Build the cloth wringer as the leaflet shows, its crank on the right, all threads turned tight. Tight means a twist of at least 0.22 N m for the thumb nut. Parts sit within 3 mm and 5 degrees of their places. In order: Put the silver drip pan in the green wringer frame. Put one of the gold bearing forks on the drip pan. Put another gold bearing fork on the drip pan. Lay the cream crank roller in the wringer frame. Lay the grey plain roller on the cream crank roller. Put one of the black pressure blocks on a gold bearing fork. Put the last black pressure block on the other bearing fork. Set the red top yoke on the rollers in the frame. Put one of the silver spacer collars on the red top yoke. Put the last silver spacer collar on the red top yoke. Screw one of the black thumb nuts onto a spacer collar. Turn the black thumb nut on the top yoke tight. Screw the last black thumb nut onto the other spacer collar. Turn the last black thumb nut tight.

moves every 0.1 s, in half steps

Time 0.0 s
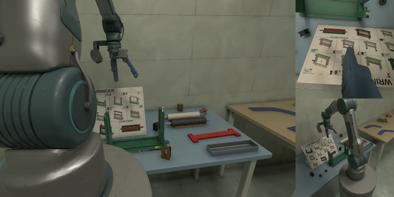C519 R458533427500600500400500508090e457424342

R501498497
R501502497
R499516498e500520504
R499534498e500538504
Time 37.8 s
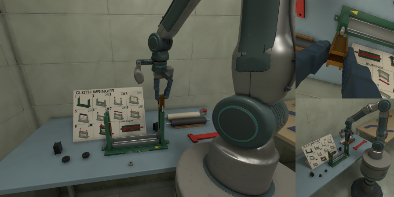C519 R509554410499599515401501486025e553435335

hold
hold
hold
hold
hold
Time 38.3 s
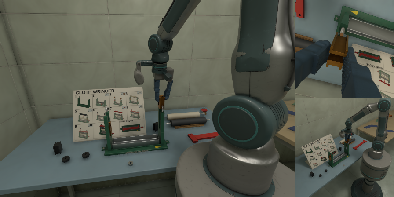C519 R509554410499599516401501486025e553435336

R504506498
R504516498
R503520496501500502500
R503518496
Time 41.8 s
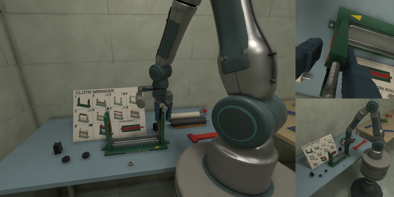C519 R510580410498599516401501486038e542439353

R502396499500500500526
R504394507498504501500
R514406518497510499500
R537446544497526499500
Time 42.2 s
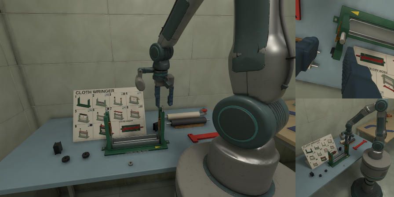C519 R510562411498599516401500488044e551436340

R559484573496540500500
R572512588494550501500
R571520591496552500500
R569526588496552500500
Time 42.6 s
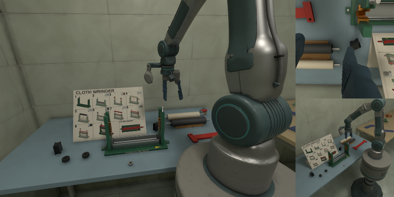C519 R523560428502599512402500520064e549438350

R567528587496552500500
R565534588497552499500
R563540589498552501500
R561544585498552501500
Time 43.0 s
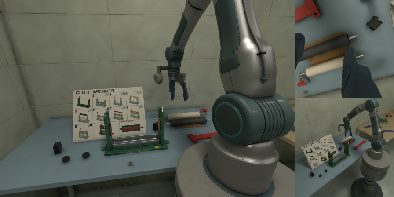C519 R536567446504600506416500554064e549444369

R561548585499552503500
R557550585499552503500
R555554586499552503500
R554554584499552503500
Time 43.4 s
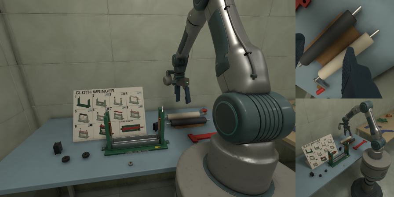C519 R547577463504600502441500581064e553454387

R556556583499552503500
R553554583500550504500
R551552579500548504500
R541542564502540504500
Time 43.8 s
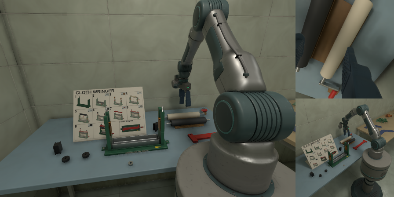C519 R558588480501600499472501596064e558468403

R529530546501528502500
R514514522503514501500
R506504506
hold
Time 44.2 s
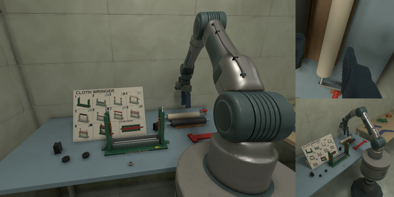C519 R562592487500600500485500599064e560474408

hold
R500498500
hold
R504512498500502500500
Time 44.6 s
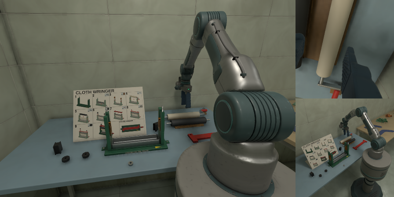C519 R562592487500600500485500599064e560474408

R508536494
R510554493
R506558494
R503554496
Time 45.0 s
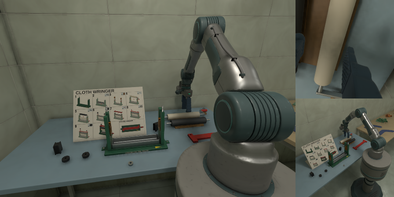C519 R563601486500600500486500599064e561478411

R501548497
R502542495
R502536492
R502526490
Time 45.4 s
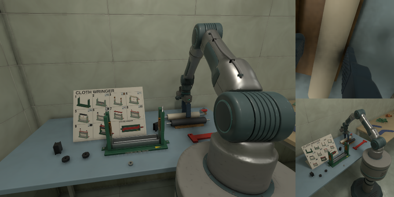C519 R564610486500600500486500599064e561483414

hold
hold
hold
R499498498500500500460
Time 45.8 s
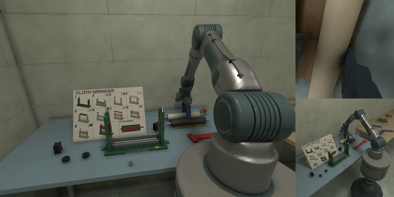C519 R564613485500600500486500599064e561484415

R499498498500500500460
R501498497500500500460
R501496497500500500460
R502496499500500500490
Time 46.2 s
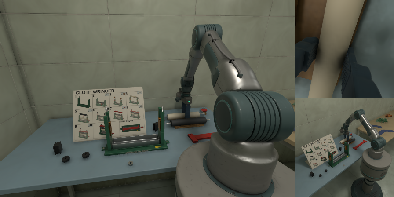C519 R564613485500600500486500599043e561484415

R502496499500500500490
R502496499500500500490
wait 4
R499472498
R498446496
R493416490
